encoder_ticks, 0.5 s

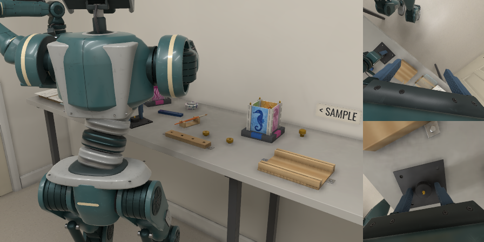R joints 89 -3 -113 68 -83 69 20, 476 61 20, 1 -2 -100, 77 -64 2, 55. L joints -19 121 32 115 121 -86 38, 367 319 285, 0 0 -100, 0 100 0, 110. Torso joints 374. Base. Camera -944 -407 562, 92 16 -35, 17 -99 -1
3059,2009,764,2817,1106,2836,2272,55,1836,3425,2409,3362,3420,1069,2481,110,374,0,0,2048

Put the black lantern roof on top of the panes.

3059,2009,764,2816,1106,2836,2272,29,1836,3425,2409,3362,3420,1069,2481,110,374,0,0,2048
